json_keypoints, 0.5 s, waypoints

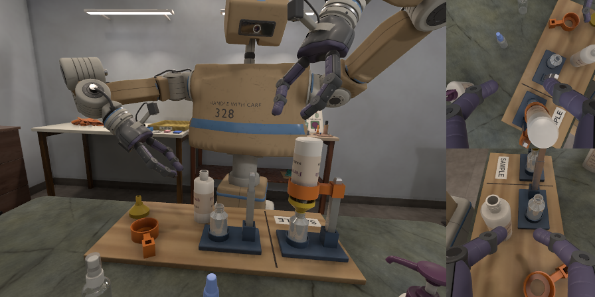R 398 -104 161, -13 75 -65, 98 17 1, 30, tips 0 -24 146, 0 22 146. L 456 139 311, 30 -36 -88, -79 -61 -2, 53, tips 0 35 146, 0 -34 146. Base. Camera 831 123 325, -94 -24 -23, -26 97 3
{"right": {"points": [413.2, -194.0, 238.3, 373.4, -107.9, 160.7, 422.4, -99.3, 161.1], "thumb": [0.0, -23.8, 146.1], "index": [0.0, 22.5, 146.2]}, "left": {"points": [419.9, 182.6, 417.4, 426.7, 117.1, 310.7, 484.4, 161.6, 311.9], "thumb": [0.0, 35.1, 145.8], "index": [0.0, -34.4, 146.3]}, "base": [0.0, 0.0, 0.000]}

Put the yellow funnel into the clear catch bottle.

{"right": {"points": [378.5, -299.4, 219.2, 351.7, -221.3, 128.5, 402.7, -220.9, 128.1], "thumb": [0.0, -24.4, 146.4], "index": [0.0, 23.3, 146.5]}, "left": {"points": [419.9, 181.9, 417.5, 426.5, 116.2, 310.8, 484.6, 161.1, 312.0], "thumb": [0.0, 35.8, 145.8], "index": [0.0, -34.7, 146.3]}}
